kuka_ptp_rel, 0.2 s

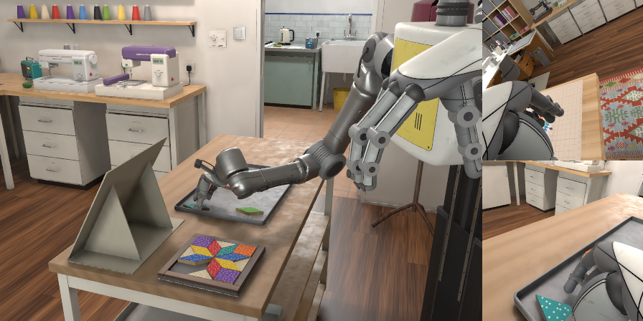R joints 12 23 -26 95 -19 -93 128, 603 -373 20, 47 -2 -88, -4 -100 -1, 26, tips 15 22 122, 17 80 123, 7 47 80, -11 43 71. L joints -14 81 56 128 91 -96 27, 404 541 481, 0 0 -100, -100 0 0, 104, tips 9 10 133, 25 -112 135, 7 -113 135, -11 -113 131. Torso joints 824. Base. Camera 645 952 651, -13 -93 -35, -99 14 0

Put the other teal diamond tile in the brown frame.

R: PTP_REL {A1 -0.05, A2 0.13, A3 0.13, A4 0.20, A5 0.09, A6 -0.05, A7 -0.14}
R: GRIP(27.6)
